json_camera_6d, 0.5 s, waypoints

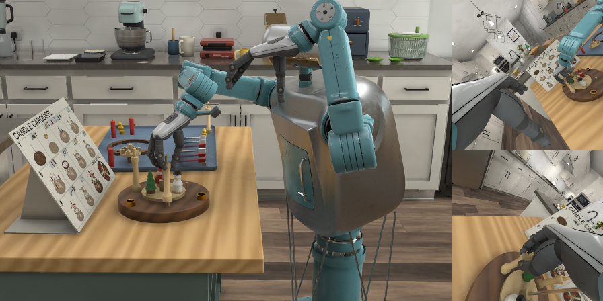R -155 35 1497, -2 96 26, -88 11 -47, 13, tips 15 32 124, 24 58 126, 6 63 125. L 67 -134 1265, -25 91 32, 96 28 -4, 96, tips 15 12 123, 21 -106 124, 4 -106 125. Base. Camera 626, 0 -96 -30
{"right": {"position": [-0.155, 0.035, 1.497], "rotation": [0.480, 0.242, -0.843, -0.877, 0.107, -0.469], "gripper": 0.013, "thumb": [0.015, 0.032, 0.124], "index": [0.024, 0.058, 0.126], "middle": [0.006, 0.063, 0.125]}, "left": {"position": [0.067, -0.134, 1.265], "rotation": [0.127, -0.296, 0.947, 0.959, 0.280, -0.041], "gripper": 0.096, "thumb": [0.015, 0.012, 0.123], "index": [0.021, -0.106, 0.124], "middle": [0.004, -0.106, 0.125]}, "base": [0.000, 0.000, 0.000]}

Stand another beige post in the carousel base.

{"right": {"position": [-0.155, 0.047, 1.500], "rotation": [0.481, 0.242, -0.843, -0.877, 0.107, -0.469], "gripper": 0.000, "thumb": [0.016, 0.044, 0.121], "index": [0.023, 0.052, 0.123], "middle": [0.006, 0.056, 0.123]}, "left": {"position": [0.067, -0.134, 1.265], "rotation": [0.127, -0.296, 0.947, 0.959, 0.280, -0.041], "gripper": 0.096, "thumb": [0.015, 0.012, 0.123], "index": [0.021, -0.106, 0.124], "middle": [0.004, -0.106, 0.125]}, "base": [0.000, 0.000, 0.000]}
